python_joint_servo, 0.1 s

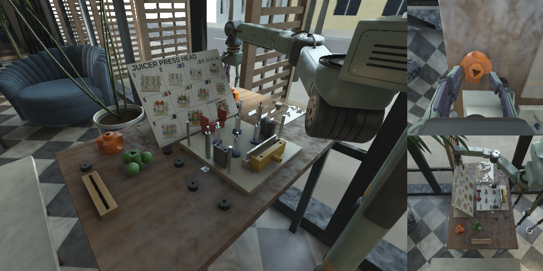R joints 57 100 -89 55 -82 97 -91, 805 -319 92, 0 0 -100, -100 0 0, 58. Torso joints 611. Base. Camera 131 457 422, 64 -55 -54, -66 -75 -1
arm.servo_j([0.995, 1.744, -1.552, 0.968, -1.439, 1.686, -1.589])
arm.gripper.move(0.058)
torso.move(0.611)
base.move(0.000, 0.000, 0.000)

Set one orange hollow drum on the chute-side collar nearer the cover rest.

arm.servo_j([0.999, 1.745, -1.551, 0.975, -1.438, 1.685, -1.586])
